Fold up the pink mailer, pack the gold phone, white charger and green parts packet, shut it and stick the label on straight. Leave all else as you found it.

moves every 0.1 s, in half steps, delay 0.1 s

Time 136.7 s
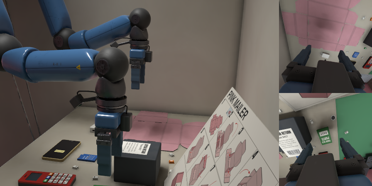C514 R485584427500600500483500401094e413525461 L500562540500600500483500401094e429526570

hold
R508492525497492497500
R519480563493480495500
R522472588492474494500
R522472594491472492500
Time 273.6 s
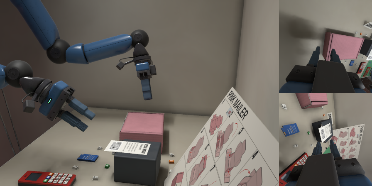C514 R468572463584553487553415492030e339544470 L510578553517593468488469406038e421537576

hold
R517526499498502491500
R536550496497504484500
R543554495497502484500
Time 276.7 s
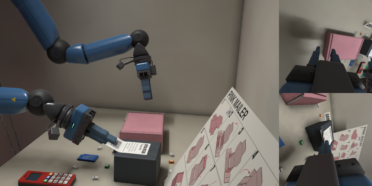C514 R485584461589542484541409493000e353548470 L510578553517593468489469406038e421537576

R488454502
R484446503
R480444504
R473444505
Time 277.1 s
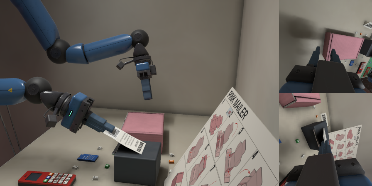C514 R483575461589542484542409492000e351548470 L510578553517593468488469406038e421537576

R465444506
R471456503
R486478502
hold
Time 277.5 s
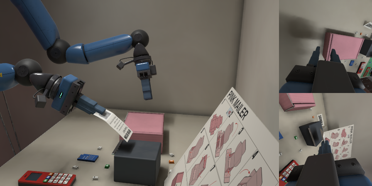C514 R477563462589542484542409492000e345546470 L510578553517593468488469406038e421537576

hold
hold
hold
R516504541500498497500 L512488458501500502462
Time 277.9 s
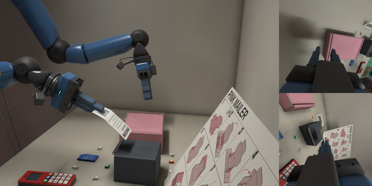C514 R476563462589542484542409492000e344546469 L510578553517593468488469406038e421537576

R531508581499496496500 L524476417503500503500
R539508596499496496500 L530472399504502505500
R540510594500496497500 L530474402504502505500
R541510596500494497500 L530472402504500505500
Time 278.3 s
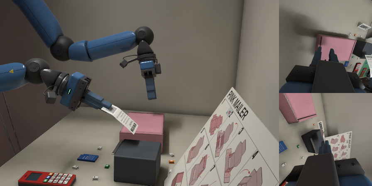C514 R482564476591540485539408494000e351548466 L514574539515594469489471405021e428533569

R539508596500494494500 L528472403504500505500
R536508595500496494500 L528470403503500503500
R536508595499496496500 L526472410503500503500
R536508595499494496500 L516482445
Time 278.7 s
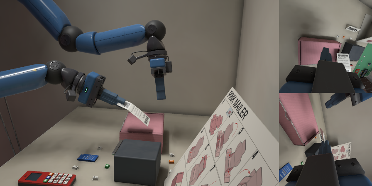C514 R491566497592537488536407495000e365549468 L521568517512595472489473404000e438522558

R535508588500494497500 L505494481
R521504556
R507500520 L498498504500502500500
hold
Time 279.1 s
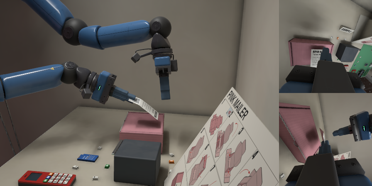C514 R498568514593534491534406496000e376549475 L523566510511596473490474404000e442516553

hold
R497500497
hold
L503502500
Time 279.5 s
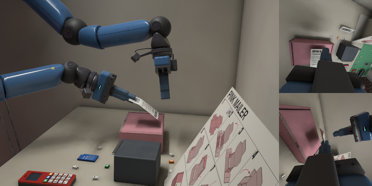C514 R497568514593535491534406496000e376549475 L523566510511596473489474404000e442516553

R500500500
hold
R499500498
L500500500
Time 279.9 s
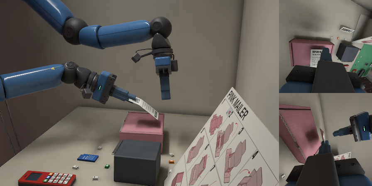C514 R497568514593535491534406496000e376549475 L523566510511596473489474404000e442516553

hold
R501514502
R504540502
R501554502
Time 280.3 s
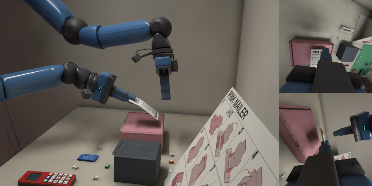C514 R497569514593535491534406496000e376549475 L523566510511596473489474404000e442516553

R497556500
R493550501 L496518501
R490540501 L490552501500498500500
R491528502 L484578500
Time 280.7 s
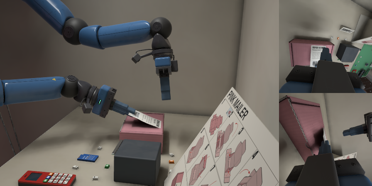C514 R497581514593534491534406496000e377549476 L523567510511596473489474404000e442516553

R496512501 L484582500
L487572500
L493556501
L498534501
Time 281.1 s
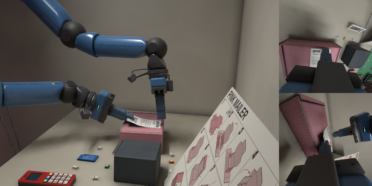C514 R496585515593535491534406496000e377549476 L520586510510596473490474404000e439519554

hold
hold
R500500500500500500500 L500510500
R500500500500500500513
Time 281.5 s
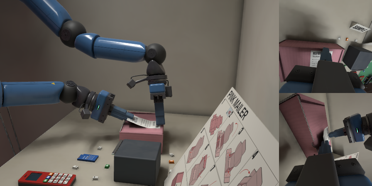C514 R496584515593534491534406497000e377549476 L520588510511596473490474404000e440518554

hold
hold
hold
R500500500
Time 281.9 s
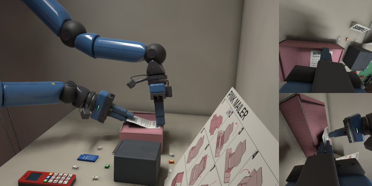C514 R496584515594534491534406497013e377549476 L520588510511596473490474404000e440518554

hold
R494500500
R472496500 L500512500
R447490503 L500508500
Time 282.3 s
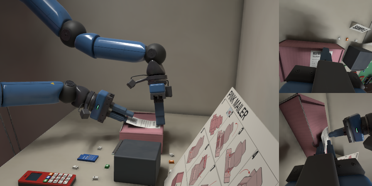C514 R495584515594534491534406497013e376549475 L520588510511596473490474404000e440518554

R430480504 L498496501
R433480504 L488486502
R460488502 L454488505
R488494502 L430498507
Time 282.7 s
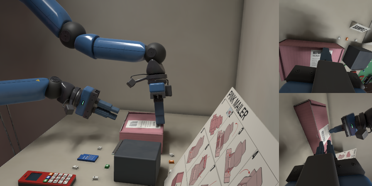C514 R481581515593535491535406496013e366549468 L518586510511596473490474404000e435524555

L447516505
L483524501
L500518500
L502510499
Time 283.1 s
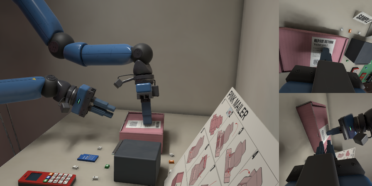C514 R480580516594534491534406497013e366549468 L509588511511596473490474404000e429529557

L502496499
L493486501
L461486504
L436498507
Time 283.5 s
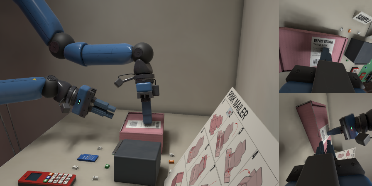C514 R481581516593535491534406497013e366549468 L508586511511596473490474404000e425532557

L451514504
R497498500 L483524501
L500518500
L502506499
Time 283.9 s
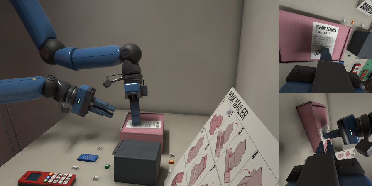C514 R480580516594534491534406497013e366549468 L499588512511596473490474404000e420536559

L502480499
L502456499
L500462500
L498484501
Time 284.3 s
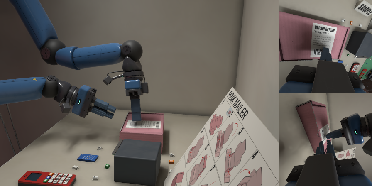C514 R481581516593535491534406497013e366549468 L500583512511596473490474404000e420536559

hold
hold
hold
hold
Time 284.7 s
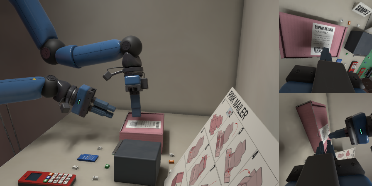C514 R480580516593534491534406497013e366549468 L499582512511596473490474404000e420535559

R501500502
hold
hold
R496494498500500500540 L495494504500500500540
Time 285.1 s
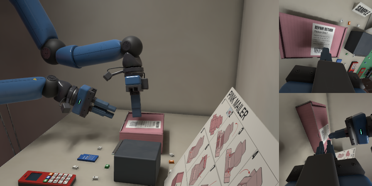C514 R481580516593534491534406497013e367549468 L500582512511596473490474404000e420535559

R473466483500500500540 L478466521500500500540
R449436467500500500540 L458436540500500500540
R438420461500500500540 L445422549500500500540
R442424462499500498540 L446424548500500500540
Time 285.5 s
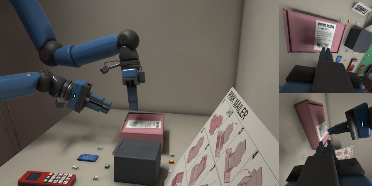C514 R473571511593535491535406497029e358548460 L494573518511596473490474404018e415539563

R465452477499500498540 L468454530500500500540
R491484492500502500540 L491486511501500502540
R504500499500502500529 L501502502501500502540
hold
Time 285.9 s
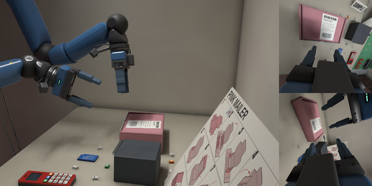C514 R467563507593535490534406497087e355547457 L488564523512596473490474404075e413540564

hold
hold
hold
hold
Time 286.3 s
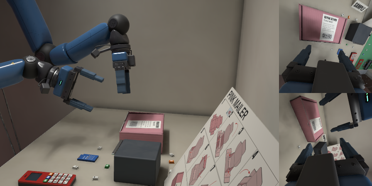C514 R467563507593534490534406497094e355547457 L488565523511596473490474404094e413540564

R500500500
hold
hold
hold
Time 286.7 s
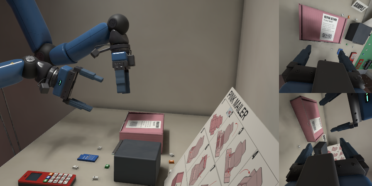C514 R467563507593534490534406497094e355547457 L488565523511596473490474404094e413540564

hold
hold
hold
hold
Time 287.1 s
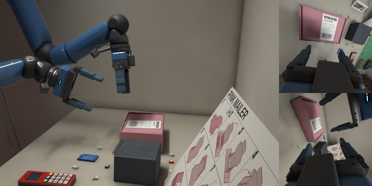C514 R467563507593534490534406497094e355547457 L488565523511596473490474404094e413540564

hold
hold
hold
hold
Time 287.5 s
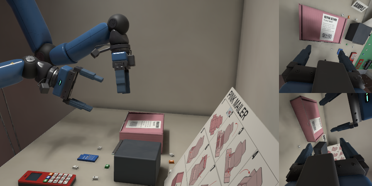C514 R467563507593534490534406497094e355547457 L488565523511596473490474404094e413540564

hold
hold
hold
hold
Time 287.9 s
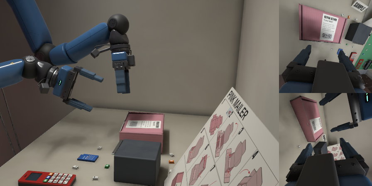C514 R467563507593534490534406497094e355547457 L488565523511596473490474404094e413540564

done
